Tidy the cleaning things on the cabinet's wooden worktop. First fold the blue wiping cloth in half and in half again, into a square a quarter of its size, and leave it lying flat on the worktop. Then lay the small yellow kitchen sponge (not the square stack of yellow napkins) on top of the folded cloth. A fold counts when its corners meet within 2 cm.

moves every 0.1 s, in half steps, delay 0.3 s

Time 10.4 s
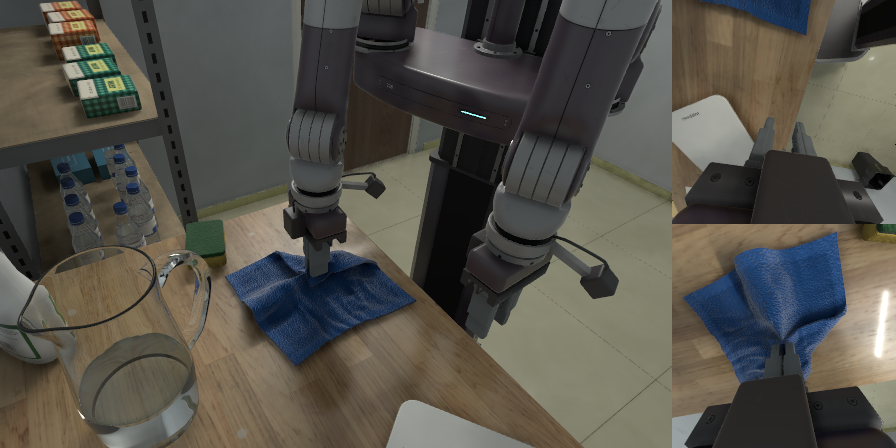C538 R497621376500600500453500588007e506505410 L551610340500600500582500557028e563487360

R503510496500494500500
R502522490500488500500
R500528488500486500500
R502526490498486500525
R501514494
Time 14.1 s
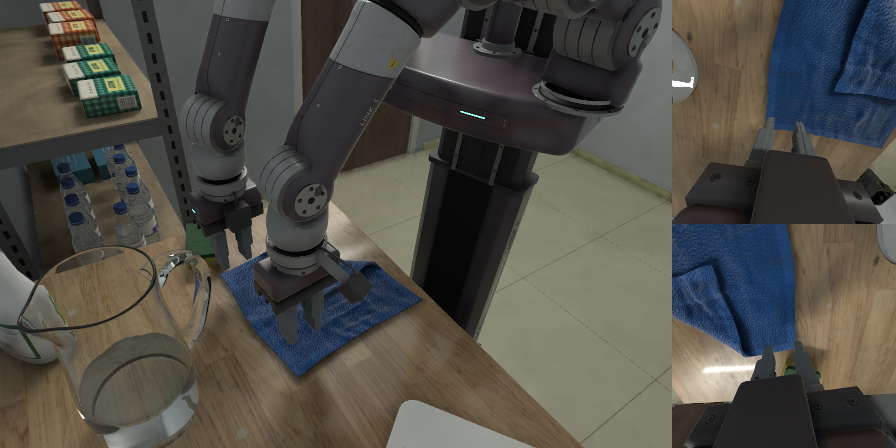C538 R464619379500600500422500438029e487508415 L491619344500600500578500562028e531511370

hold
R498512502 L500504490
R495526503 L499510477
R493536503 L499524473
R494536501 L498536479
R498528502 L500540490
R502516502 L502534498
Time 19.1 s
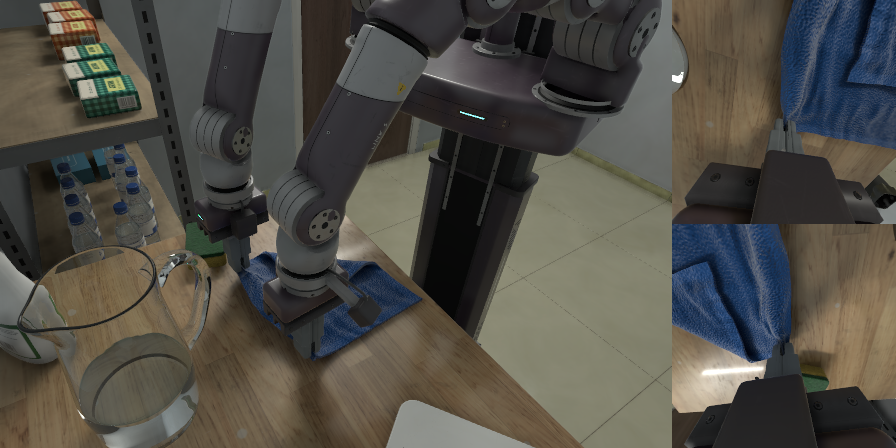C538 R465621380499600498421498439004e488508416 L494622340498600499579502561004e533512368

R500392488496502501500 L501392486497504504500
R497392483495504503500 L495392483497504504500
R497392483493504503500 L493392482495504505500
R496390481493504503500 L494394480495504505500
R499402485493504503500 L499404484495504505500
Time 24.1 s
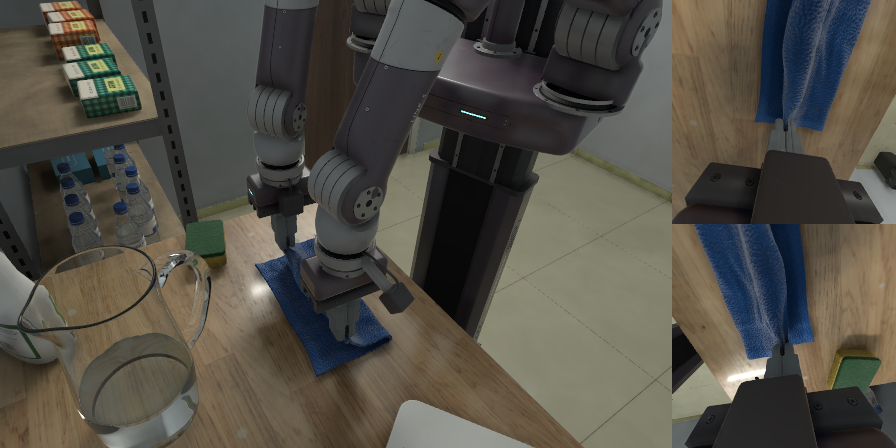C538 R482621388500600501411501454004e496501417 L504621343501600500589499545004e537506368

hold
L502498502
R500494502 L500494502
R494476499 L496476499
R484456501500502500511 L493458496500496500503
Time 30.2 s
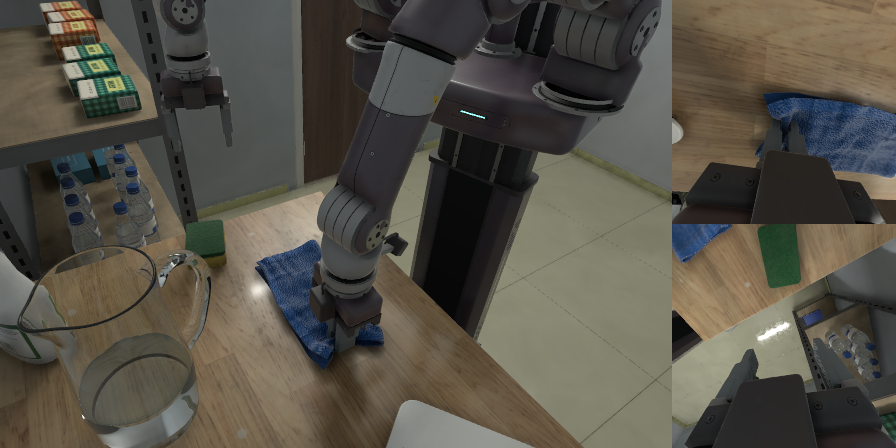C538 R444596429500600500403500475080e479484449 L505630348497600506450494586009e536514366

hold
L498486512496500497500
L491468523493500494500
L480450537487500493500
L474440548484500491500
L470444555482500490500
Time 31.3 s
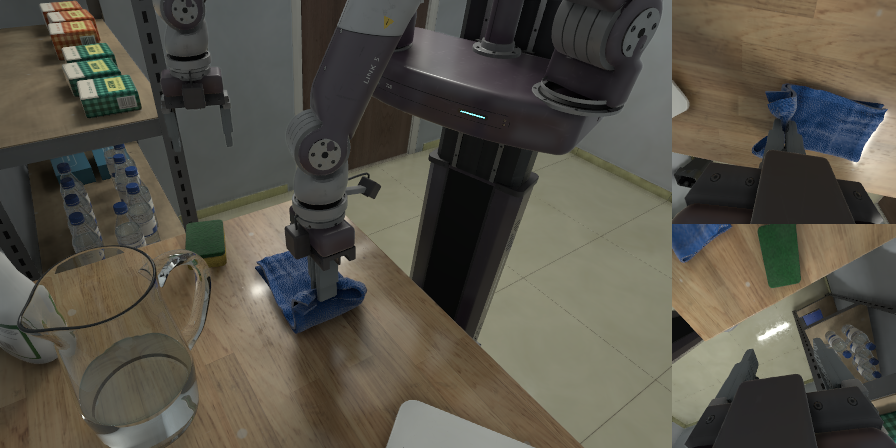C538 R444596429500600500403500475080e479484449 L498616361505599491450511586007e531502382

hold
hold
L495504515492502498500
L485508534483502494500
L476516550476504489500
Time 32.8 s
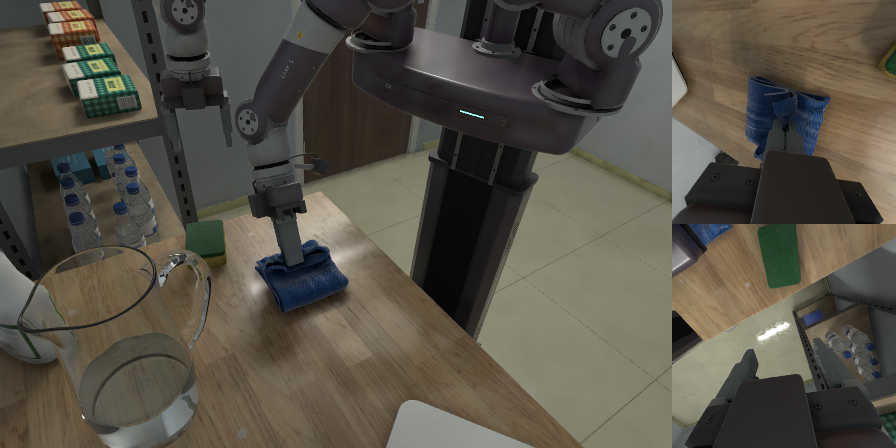C538 R444596429500600500403500475080e479484449 L486625383521588458456547577007e518521409

hold
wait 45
L502496502
L496484509504500503500
L492470517509498506497
L498462508522498513496
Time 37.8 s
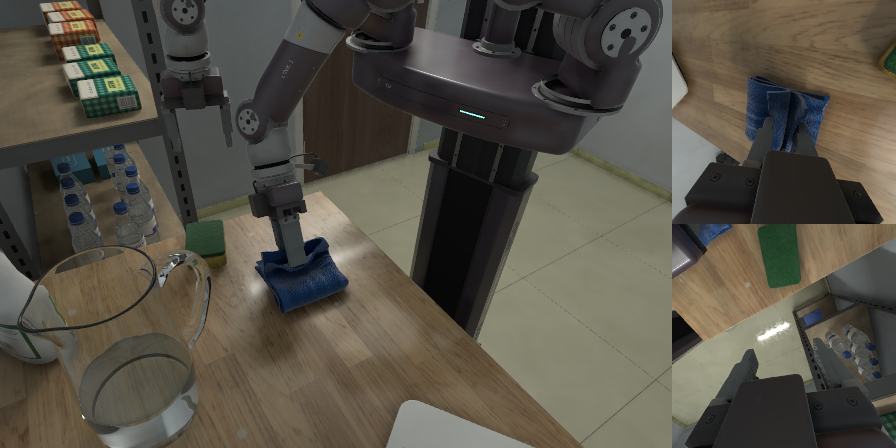C538 R444596429500600500403500475080e479484449 L486625383521588458457547577031e518521409

L510462490535498517497
L520472469541498519500
L527482457541498519500
L525488456533498517500
L521488466525498515500
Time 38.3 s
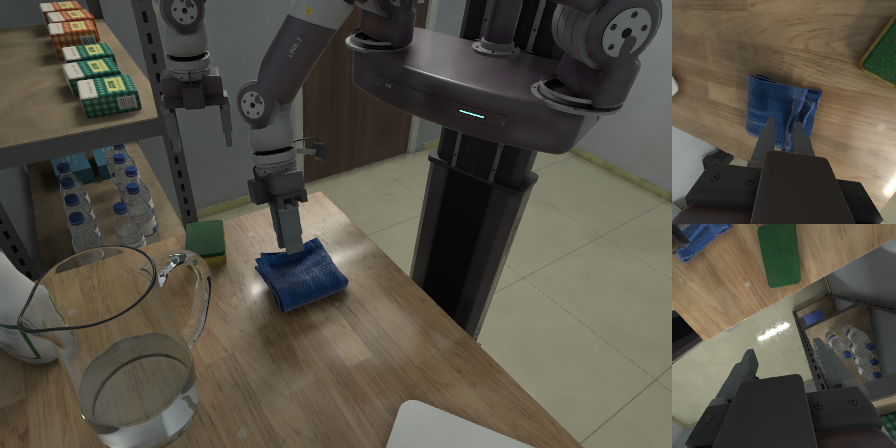C538 R443596429500600500403500475080e479484449 L485618385514595471453532582025e521510405

L514492482514500509500
L505496495505500503497
hold
hold
hold
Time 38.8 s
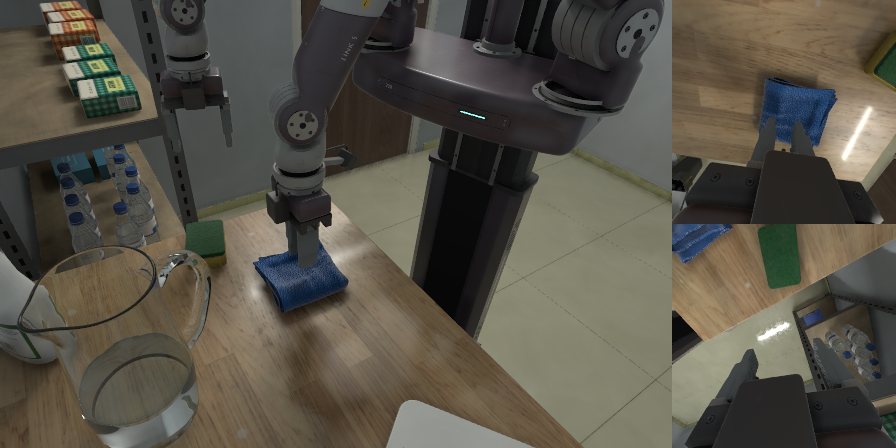C538 R444596428500600500403500475080e479484449 L490615375500600498450502586025e529501390

hold
L503520496504502503496
L501542494509504506493
L500552492513504507500
L502548492513502507500
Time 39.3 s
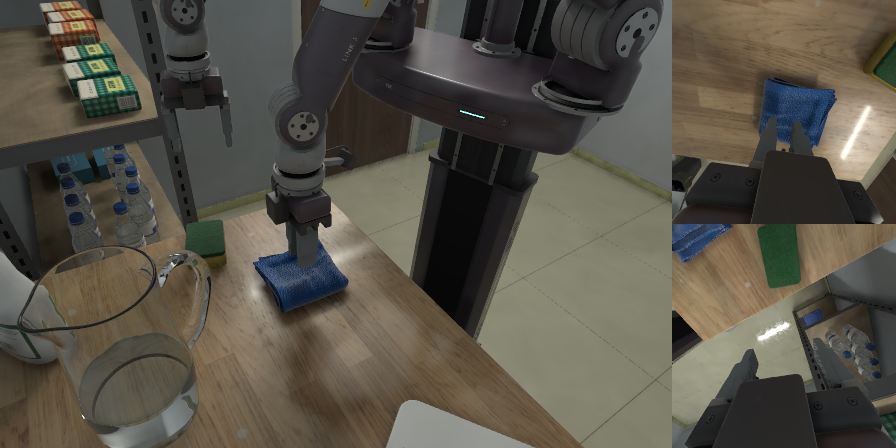C538 R444596429500600500403500475080e479484449 L490615375501600498450502586022e529502389

L501528494
L502508498
hold
hold
L502500500502502500500
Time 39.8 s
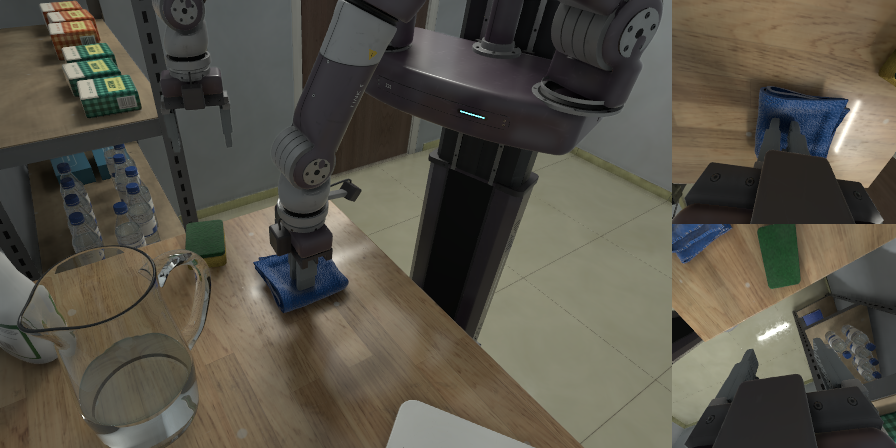C538 R443596428500600500403500475080e479484449 L489626374496600507452492587014e527511384

L502504500
L502508500500500500500
L504510501
L504510501
L502510500
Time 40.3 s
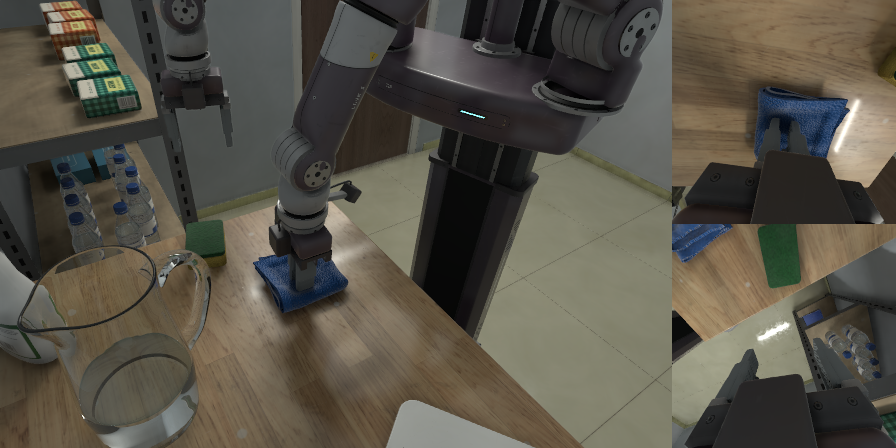C538 R444596429500600500403500475080e479484449 L489626374496600508453491588015e527511383

L502496500
hold
hold
hold
hold
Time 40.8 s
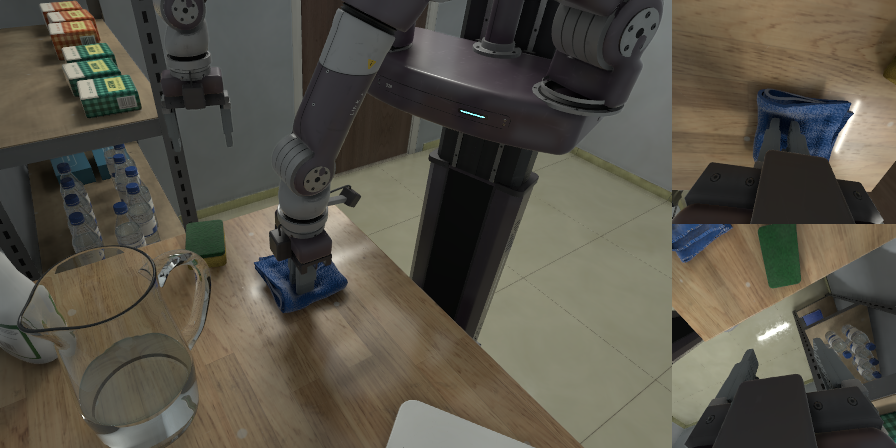C538 R444596429500600500403500475080e479484449 L489628374496600507452492588014e527512383

hold
L498498508500500500517
L495498513500500500535
L494498517
L494498519500498502518
L492498519
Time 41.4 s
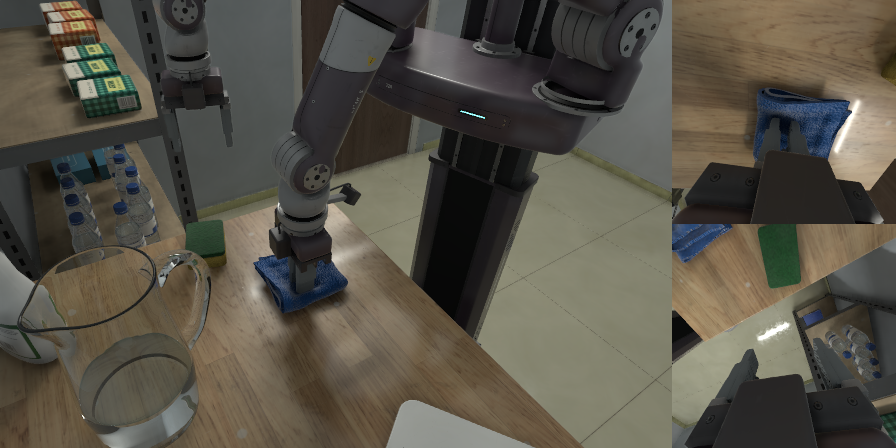C538 R444596429500600500403500475080e479484449 L489627374496600507452492588019e526512384

L492498519500500500517
L492498519
L492494517
L496476511
L504456503500500502497
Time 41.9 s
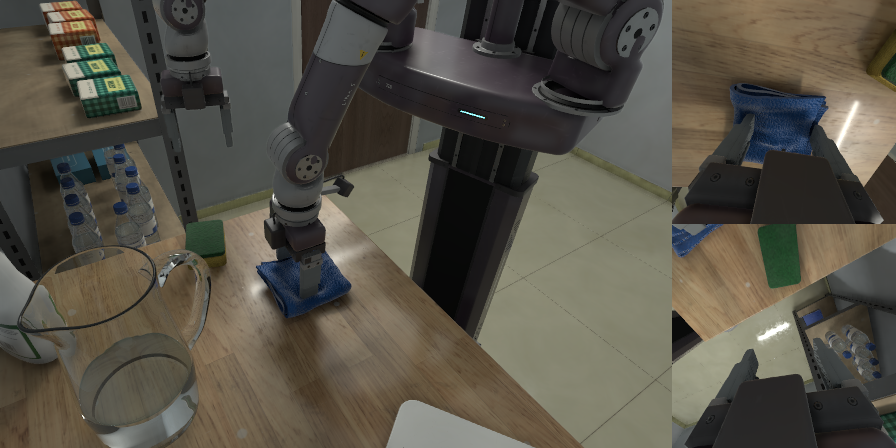C538 R444596429500600500403500475080e479484449 L487627379496600507452492587084e525512387

L522438490
R505498497500500500503 L543432480500500500494
R506502479 L565438470498500498500
R507508456 L581452463496498497489
R510514431 L586460460
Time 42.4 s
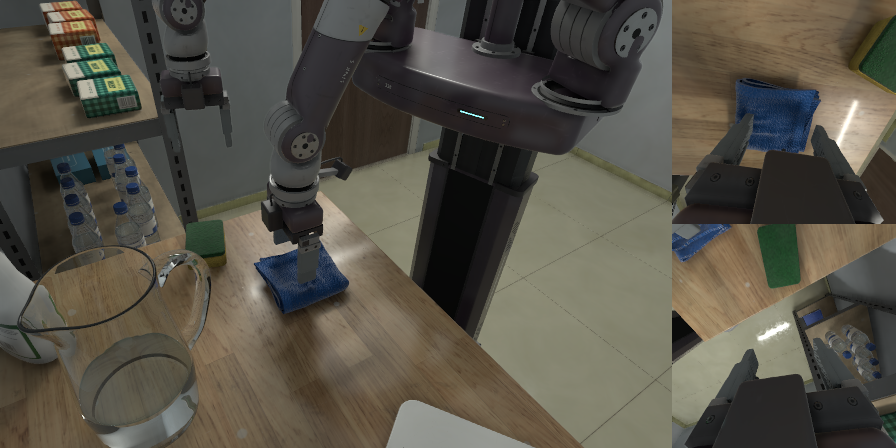C538 R443596429500600500403501475080e479484449 L487619381496600506452492587084e527505389

R511518415500500502505 L588460461499500496496
R511528408 L590460461497500495500
R512536413 L590460461497498495496
R510544429 L588462461496498497500
R507548444 L585462462496500497497
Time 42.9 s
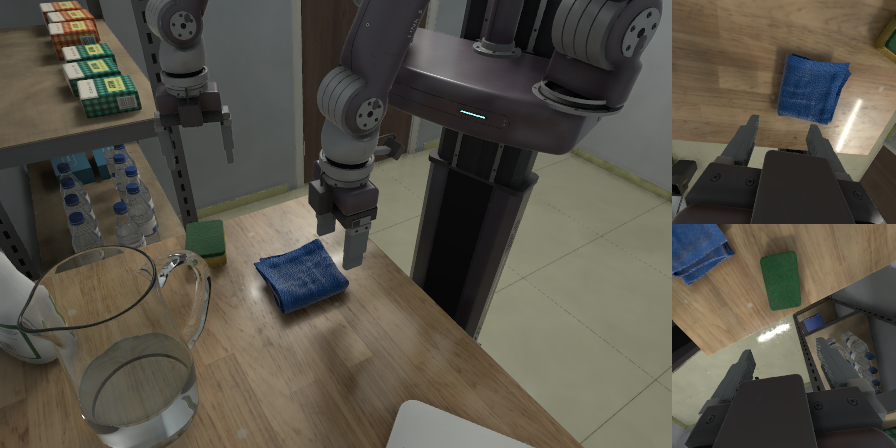C538 R445599416500600501403501475088e479488441 L506606372496600504451494587069e540489384

R506542462 L578466467497500495500
R505532476 L567470471497498495500
R502518488 L553478478
L540484484498500498500
L524490493
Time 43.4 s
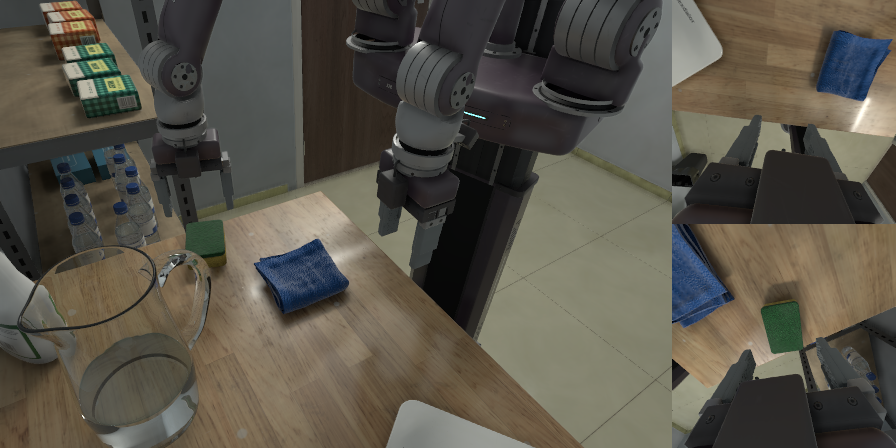C538 R447611398500600501403500475088e478500428 L527597362498600502451498587062e555478381

hold
hold
hold
R502498500
R504498499500498500500
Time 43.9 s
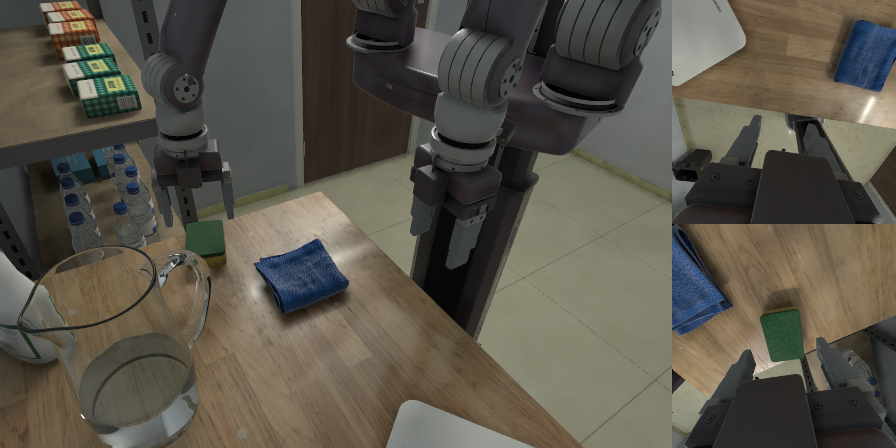C538 R447613396500600500403500475088e477502427 L536593358499600500450499587062e561475380

R518500493500484500500
R531504488500466500497
R549508479498446500500
R561512472498432500496
R566512468500426500500
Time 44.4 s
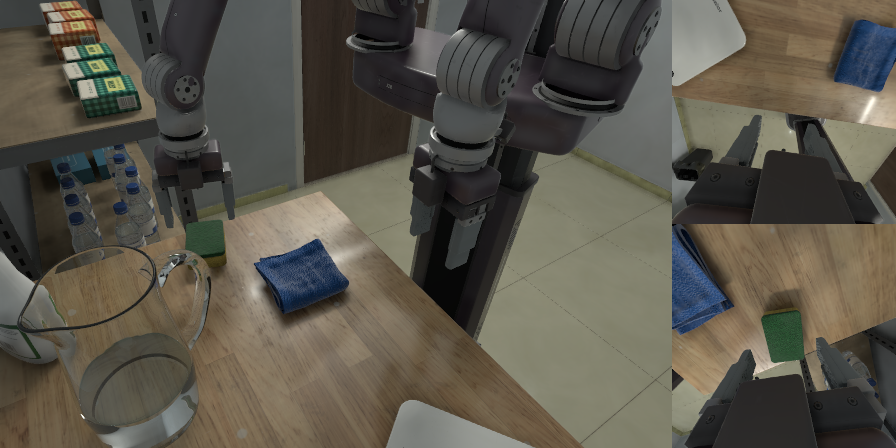C538 R448613396500600500404500471088e478502427 L536593358500600500450499587062e561475380

R566512468500426500500
R560510474500430500500
R552508476498438500500
R540506482498452500500
R529504488498466500497
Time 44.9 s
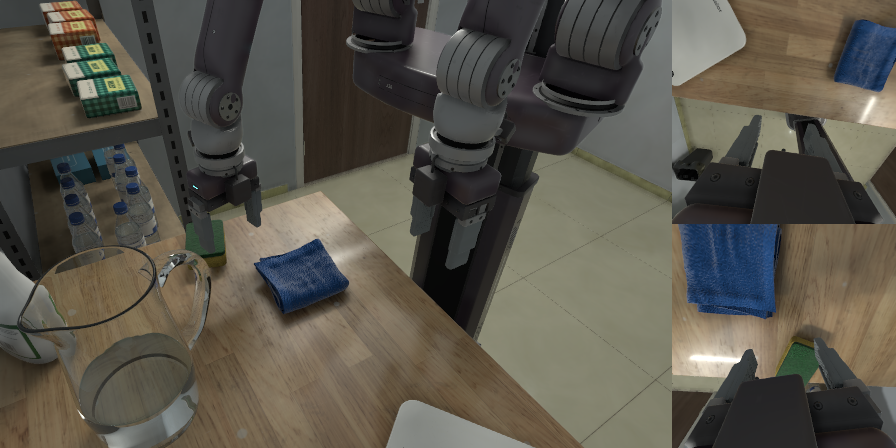C538 R463616389500600500437500423082e486503421 L536593358500600500450499587062e561475380

R515502495500482500500
R506500499
hold
hold
hold
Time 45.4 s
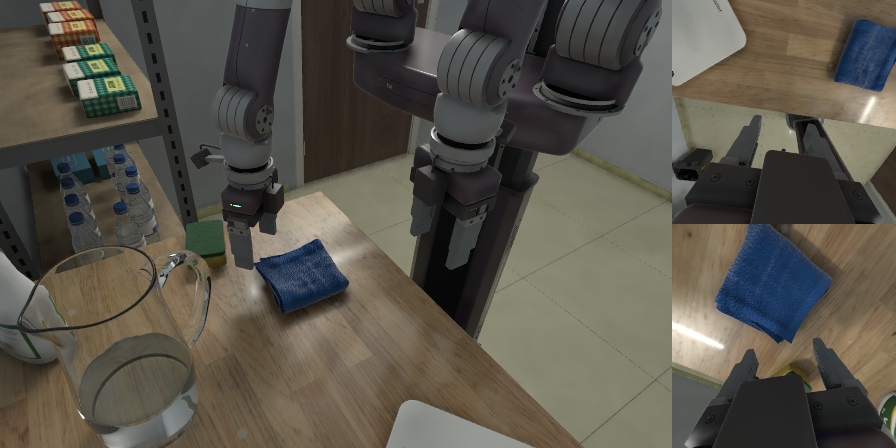C538 R472618384500600500471500404079e491503417 L536593358500600500450499587062e561475380

hold
hold
hold
R500498502
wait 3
R504518499500500498486
R507538495500498498483
R505544497
R502538498
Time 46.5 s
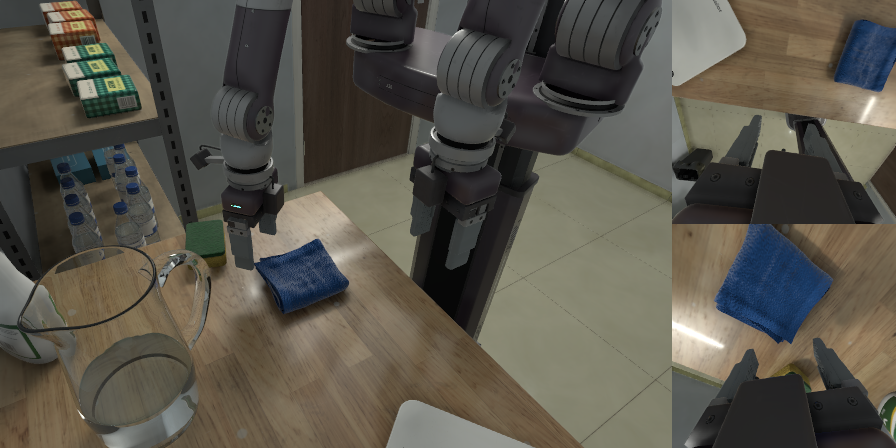C538 R472618384500600500471500404079e491503417 L536593358500600500450499587062e561475380

R502522502
R502506502
hold
R502498502498500500488
hold
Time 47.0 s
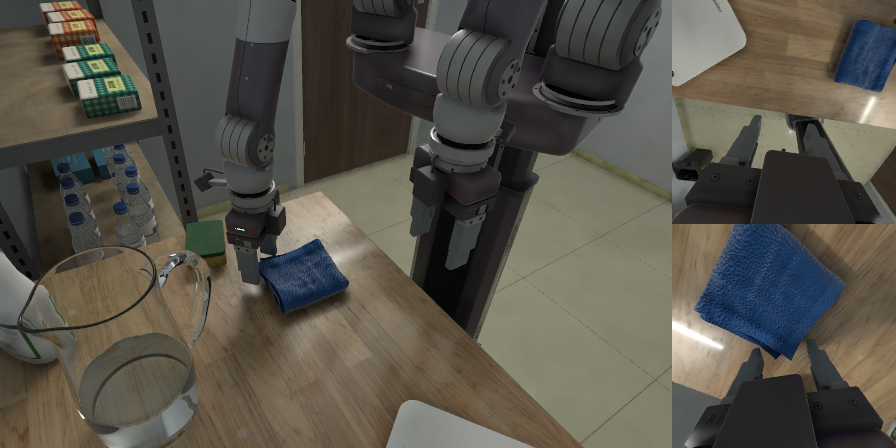C538 R473628383501600501472501404062e490511414 L536593358500600500450499587062e561475380

hold
hold
hold
hold
hold
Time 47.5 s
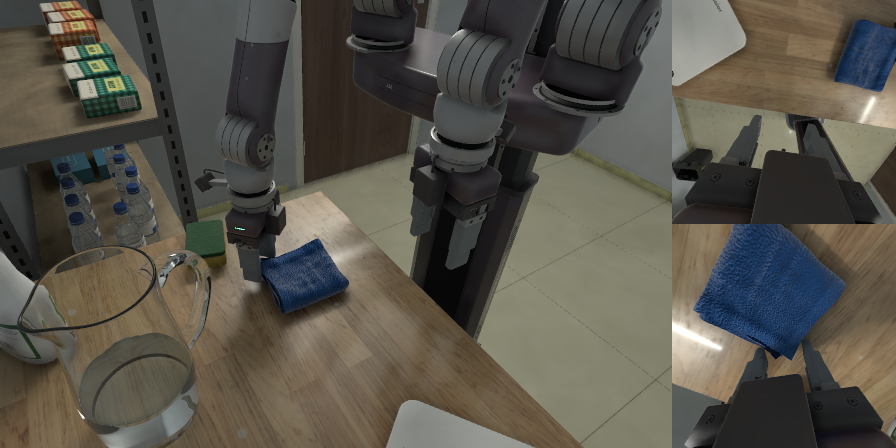C538 R473628383501600500472500404050e490511414 L536593358500600500450499587062e561475380

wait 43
R502498500500500500491
hold
hold
hold
R502500502500500502494
hold
R502498502500500500500
hold
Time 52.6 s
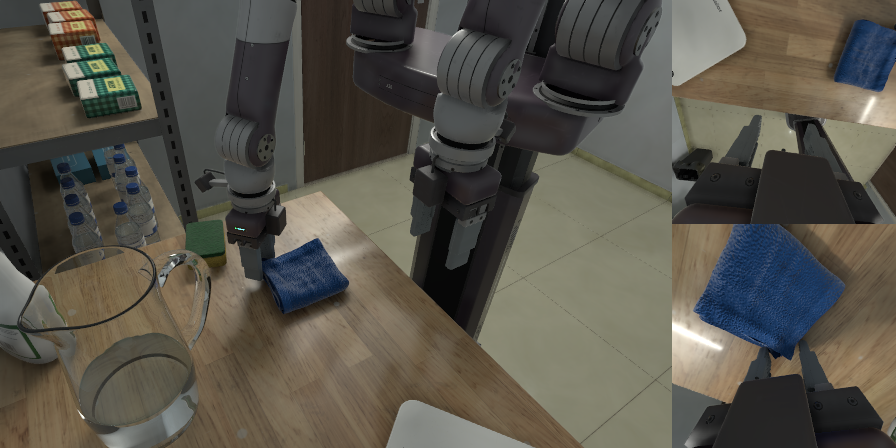C538 R473628383501600500472500404035e490511414 L536593358500600500450499587062e561475380

hold
hold
R500498502500500500494
hold
hold
hold
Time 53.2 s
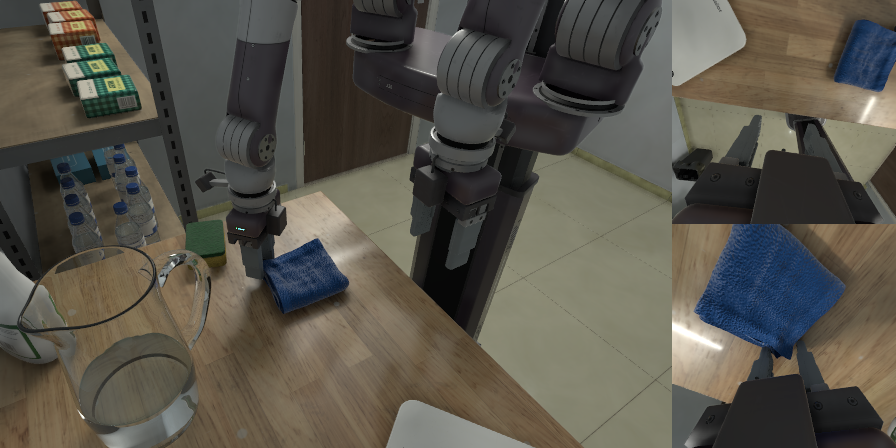C538 R473628383501600500472500404035e490511414 L536593358500600500450499587062e561475380

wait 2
R502498500500500502525
R502496500500502502535
R502476502
R501454504500500500514
R499450506
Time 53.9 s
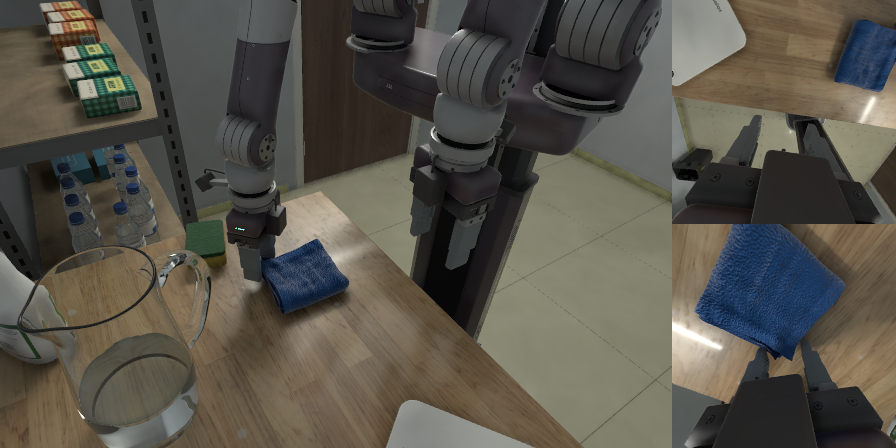C538 R473628383500600500472500404062e490511414 L536593358500600500450499587062e561475380

R496460507
R496478507
R499492504
hold
hold
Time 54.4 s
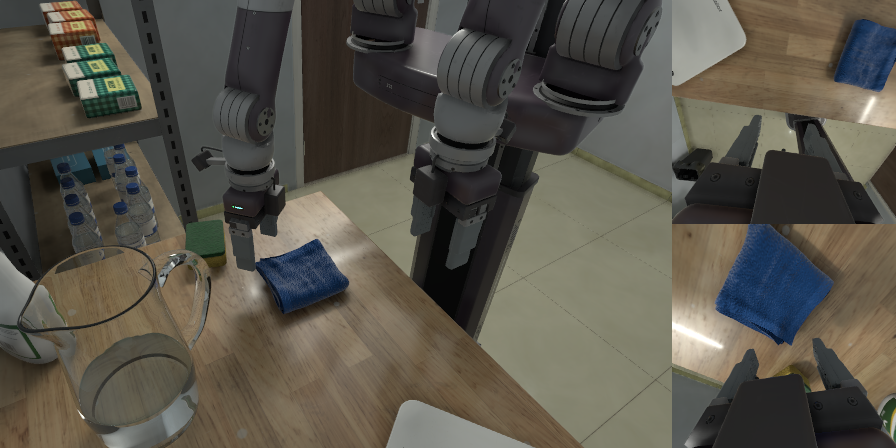C538 R472618384500600499472499404078e491504417 L536593358500600500450499587062e561475380

R515498505500514500487
R529496510500530500465
R543496517500544500500
R553498519500554500477
R559498520500560500500
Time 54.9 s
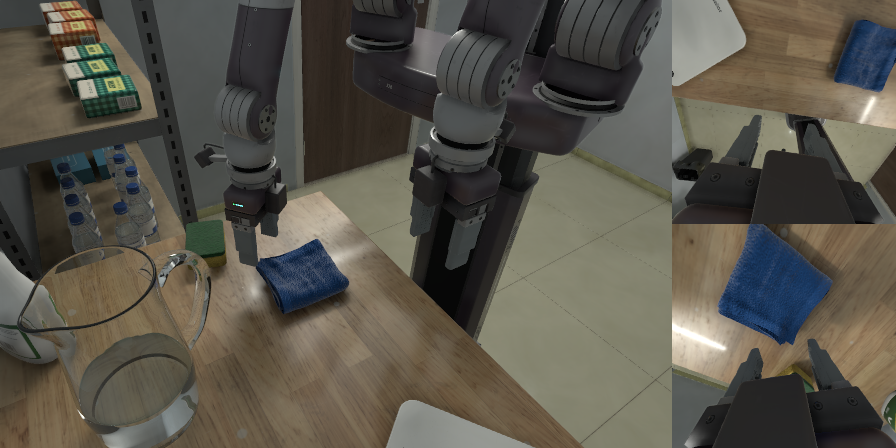C538 R474618385500600500465500406051e492503417 L536593358500600500450499587062e561475380

R559500520500562500487
R551502519500556500500
R542510517500546498500
R526522511500526498500
R515532507500510498500
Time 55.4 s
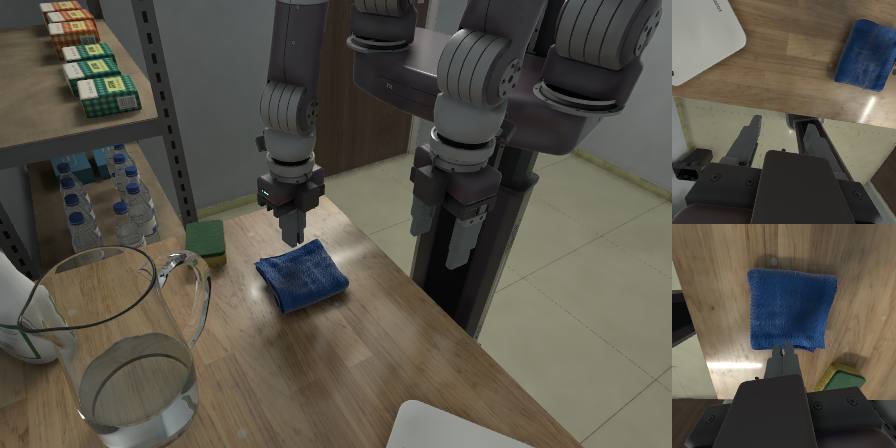C538 R488618389499600500424499435004e499499417 L536593358500600500450499587062e561475380

R511528506
R511516508
R513508509
R514504511 L502498502
R513502509
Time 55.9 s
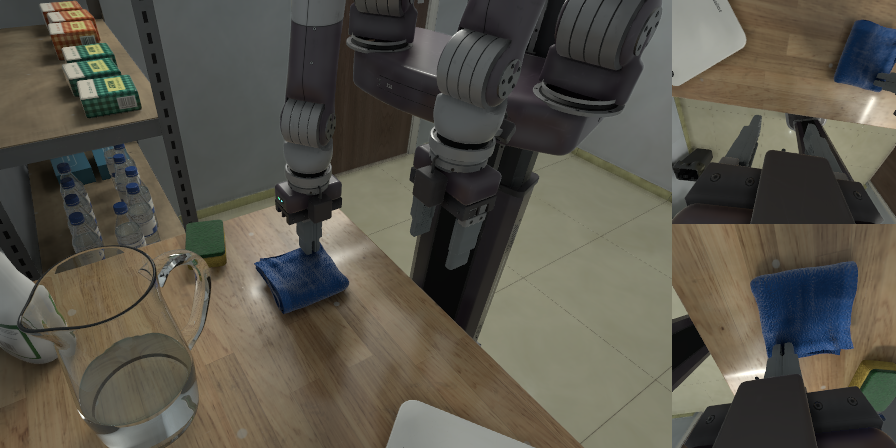C538 R493624391500600500414500448004e502503415 L536593358500600500450499587062e561475380

R511500508
hold
R502500502
hold
hold
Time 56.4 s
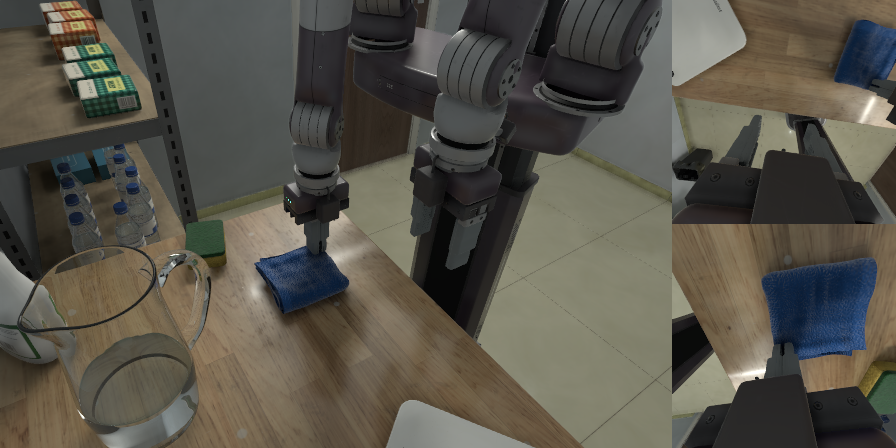C538 R496626393500600500415500448004e503503415 L536593358500600500450499587062e561475380

R496480499500500500510
R488464498500504500540
R472468496500516498500
R460484496501528496540
R454494495503532496540
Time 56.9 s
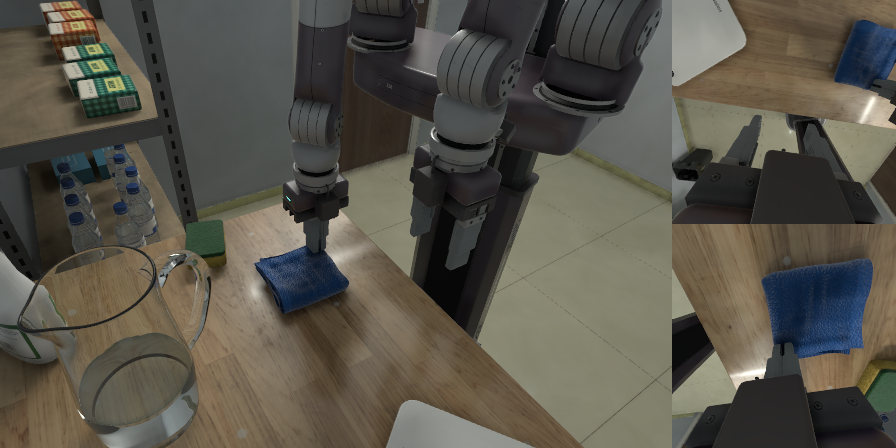C538 R495623393500600500414500448004e503502415 L536593358500600500450499587062e561475380

R456498493503530496540
R468510496500520498533
R482518498500512500500
R493514503
hold
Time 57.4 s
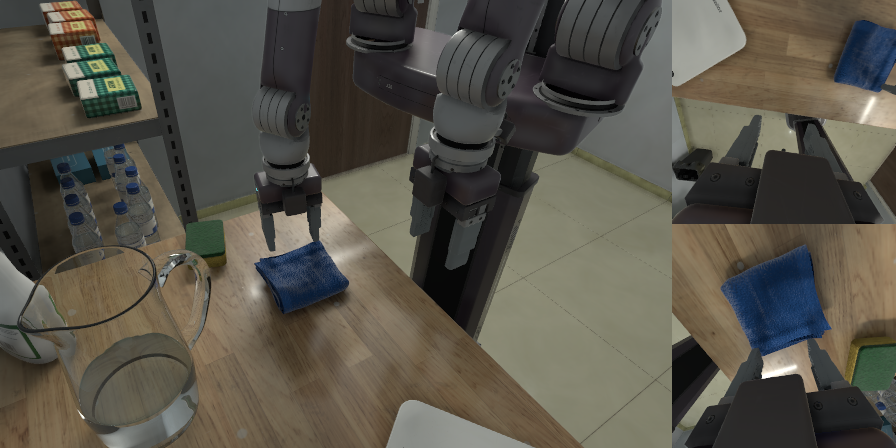C538 R485620391504600501405504470076e497501417 L536593358500600500450499587062e561475380

hold
hold
R502512502500502498500
R502522502
R501518504498502498500
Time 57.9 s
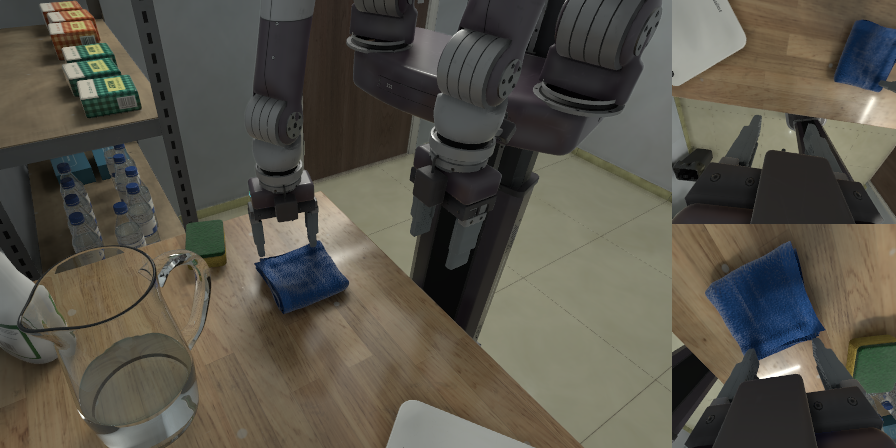C538 R483623391503600501404504473077e495503417 L536593358499600500450499587062e561475380

R502504502498502500500
R502498502
hold
hold
R500504500
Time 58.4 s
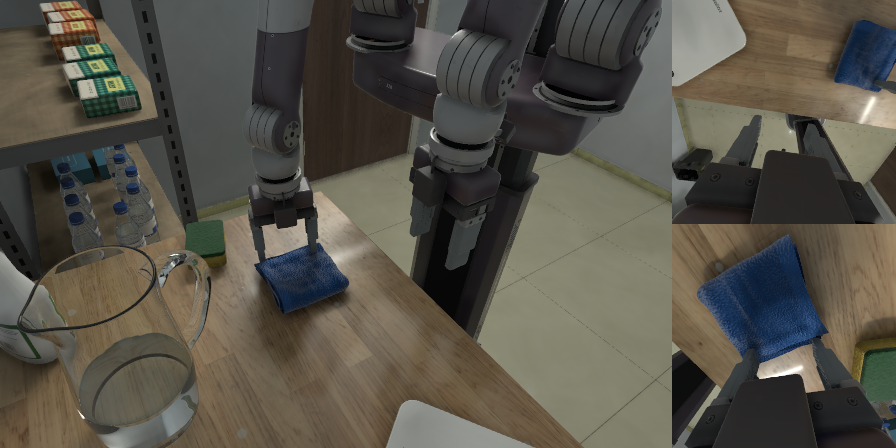C538 R484626391505600501403505475077e494506416 L536593358500600500450499587062e561475380

R500508500
R500510502500500502500
R500510502
R502510502
R502512502
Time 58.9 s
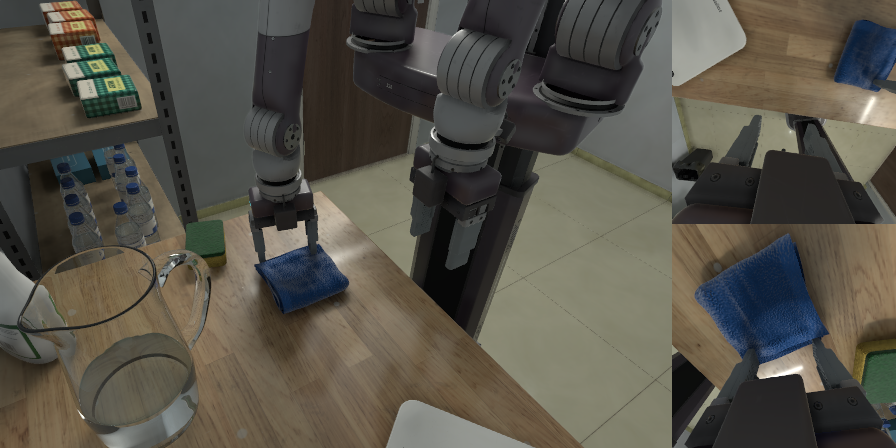C538 R483628391505600501403505475077e494507416 L536593358500600500450499587062e561475380

hold
R500496502
hold
hold
hold
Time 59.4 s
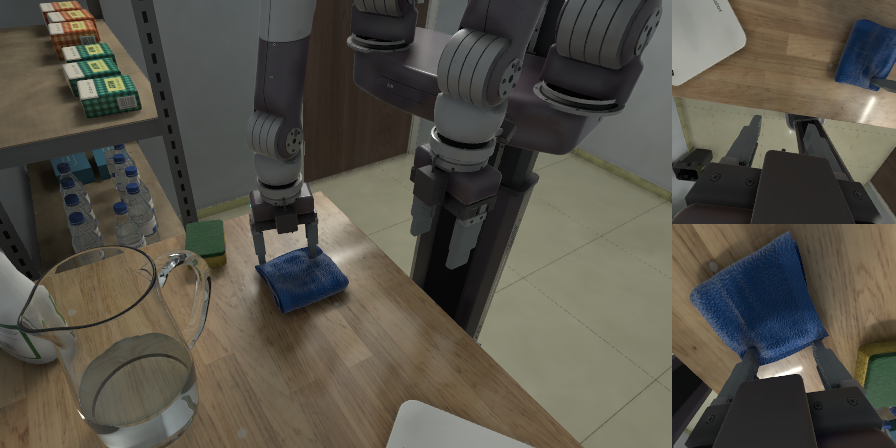C538 R483629391504600501403504475077e493509415 L536593358499600500450499587062e561475380

R502500502
hold
R504500503502498500505
R505500505502496500500
R505502505500496500505
R507502506500496500500
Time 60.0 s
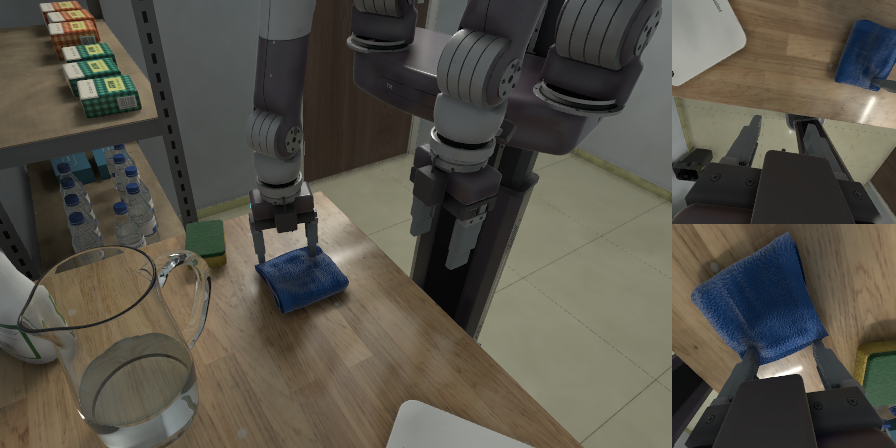C538 R483628391504600501403504475077e493508415 L536593358500600500450499587062e561475380

R507500507500496500504
R507500507
R505500505
hold
hold
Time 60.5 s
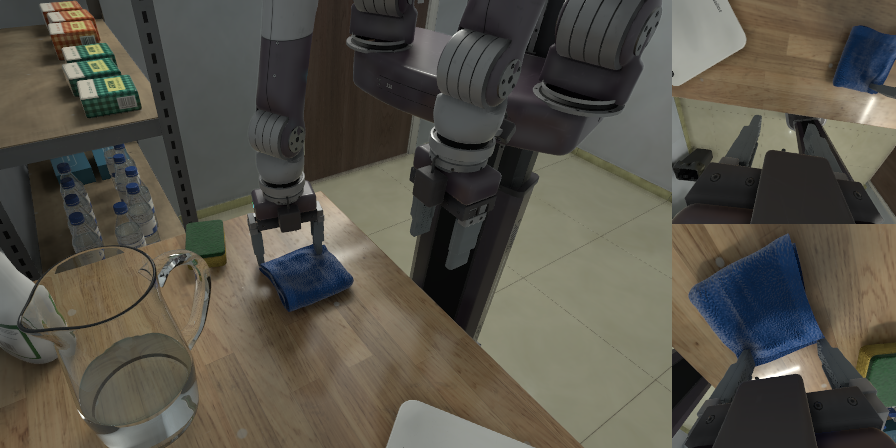C538 R484628392504600501404504471090e494508415 L536593358500600500450499587062e561475380

R500478502
R495458503500498502497
R473452501499498504500
R455458499499496506500
R450468496499496506500
R461480500499496504500
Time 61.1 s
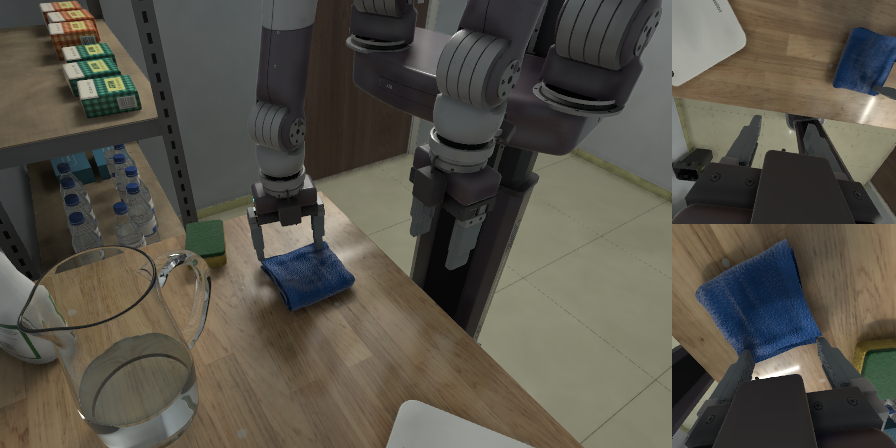C538 R484624392503600501404504471088e495504417 L536593358500600500450499587062e561475380

R478488500
hold
hold
hold
hold
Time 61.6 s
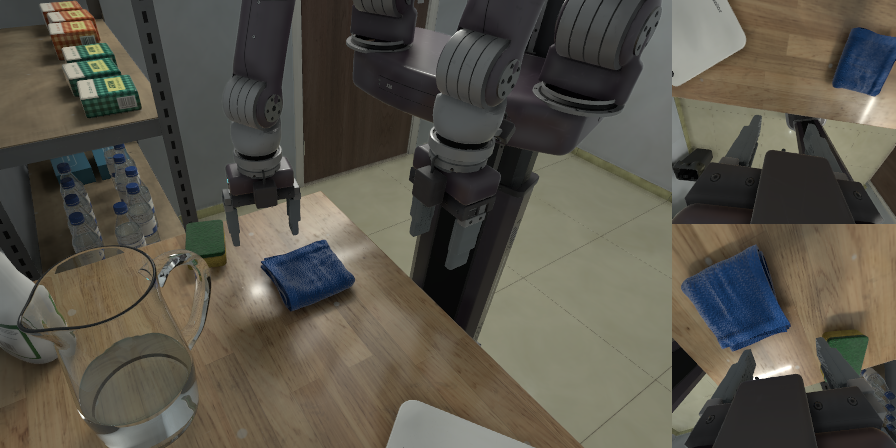C538 R474617391500600500405500468087e491500420 L535593358500600500450499587062e561475380

R478496506500502500500
R453492511500506500500
R429488516500508500500
R416486520500508502500
R414486519500508502500
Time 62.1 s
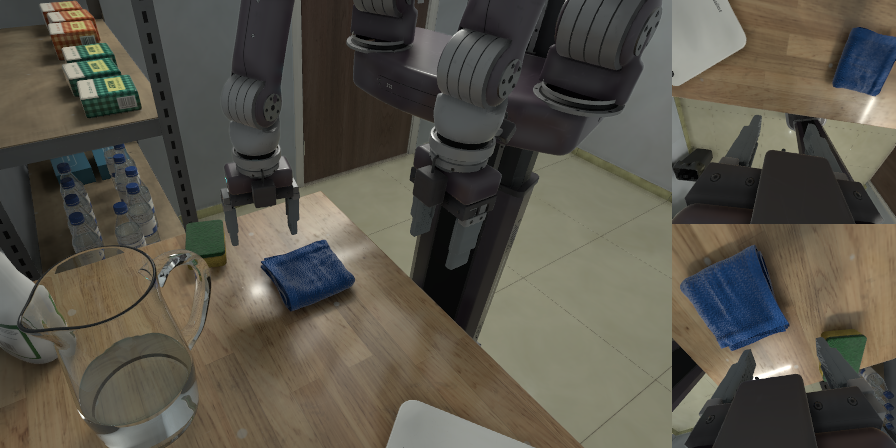C538 R473617391500600500405500468087e491500420 L536593358499600500450499587062e561475380

R423486517500508502500
R440488512500506500500
R459492510500504500500
R478496506
R493496503500502502500
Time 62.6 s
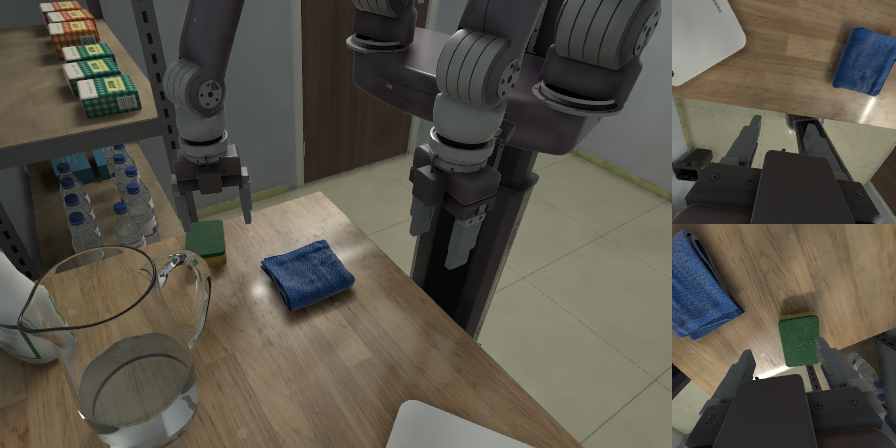C538 R453614395500600500403500475087e480501426 L535593358500600500450499587062e561475380

hold
hold
hold
hold
hold
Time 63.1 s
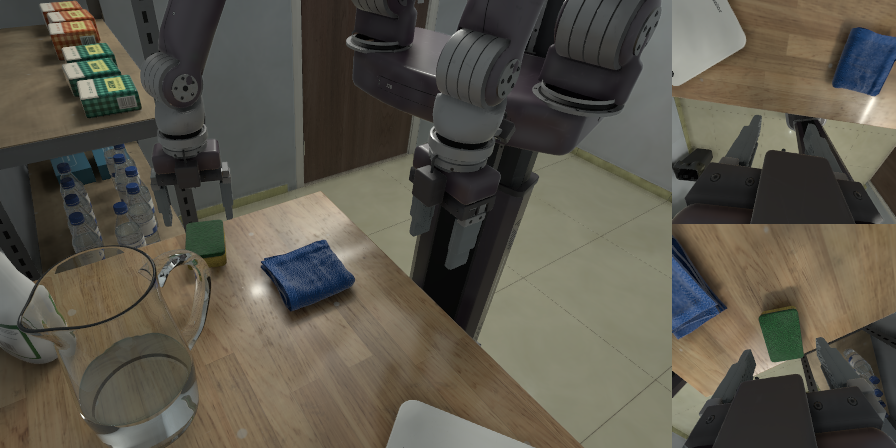C538 R447613397500600500403500477087e477502427 L536593358500600500450499587062e561475380

R502500500
hold
R502498500
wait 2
R502518500
R504540501502498500500
R504556501
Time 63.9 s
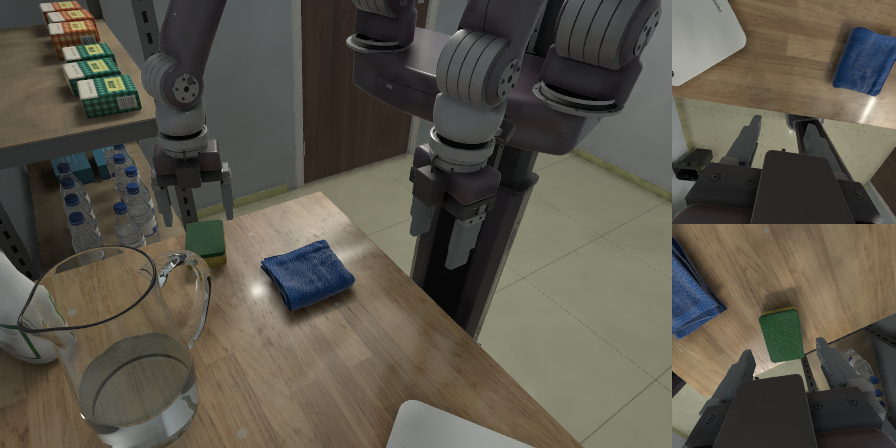C538 R447613396500600500403500477087e477502427 L536593358500600500450499587062e561475380

R502558500
R502550502
R502536502
R502518502
hold
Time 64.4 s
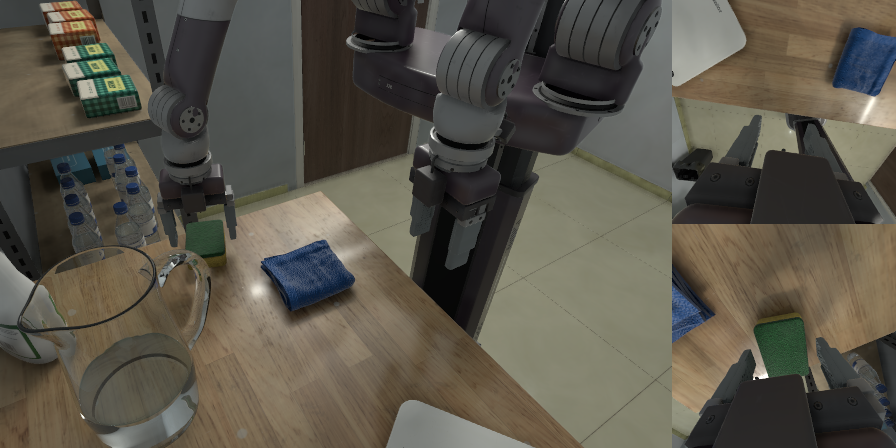C538 R447625396500600501403500477087e475510424 L535593358500600500450499587062e561475380

hold
R502498500498500500461
hold
R502498502500500500500
hold
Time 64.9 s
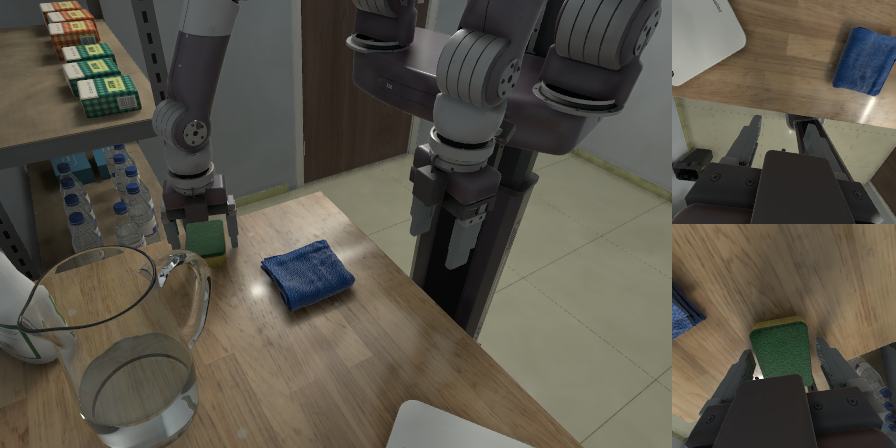C538 R447629396500600501403500477087e474514424 L536593358500600500450499587062e561475380

hold
hold
R504480501
R507460497
R518444493
R531440490
